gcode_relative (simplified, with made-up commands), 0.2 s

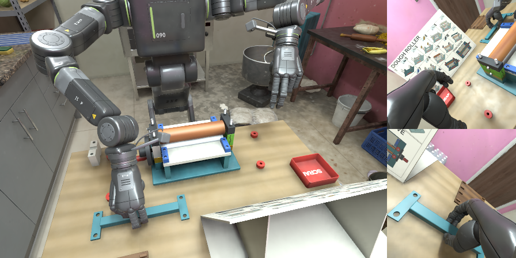R 655 -187 909, 0 0 -100, 100 -1 0, 17, tips 15 31 124, 23 64 125, 6 64 125, -10 43 56, -22 42 51. L 473 242 1087, 0 0 -100, -93 36 0, 86, tips 15 4 124, 24 -97 126, 7 -97 125, -10 -41 66, -21 -39 59. Base. Camera 966 -115 1429, -75 17 -64, 23 97 -1

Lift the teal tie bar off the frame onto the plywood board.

T1 G91 G1 X0.0 Y0.0 Z0.0 A0.0 B0.0 C0.0 S19.5
T1 M100 (thumb) -1.1 -10.8 2.3
T1 M100 (index) 0.2 5.5 1.0
T1 M100 (middle) 0.1 6.5 1.2
T2 G91 G1 X0.0 Y0.0 Z0.0 A0.0 B0.0 C0.0 S85.4
